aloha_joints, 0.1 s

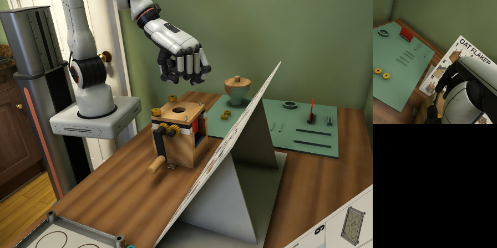R joints 34 -8 112 9 51 -50, 529 -218 182, 1 1 -100, 99 -15 1, 20, tips 24 38 154, 24 95 156, 9 62 105, -14 57 94, -30 55 84. Torso joints 409. Base. Camera 763 -973 463, -26 85 -46, 96 27 -6
[0.588, -0.136, 1.956, 0.165, 0.882, -0.879, 0.14, 0.024, 0.038, 0.154, 0.024, 0.095, 0.156, 0.009, 0.062, 0.105, -0.014, 0.057, 0.094, -0.030, 0.055, 0.084, 0.409, 0.000, 0.000, 0.000]

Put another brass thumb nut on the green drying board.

[0.674, -0.126, 1.964, 0.206, 0.908, -0.996, 0.14, 0.024, 0.038, 0.154, 0.024, 0.095, 0.156, 0.009, 0.062, 0.105, -0.014, 0.057, 0.094, -0.030, 0.055, 0.084, 0.409, 0.000, 0.000, 0.000]
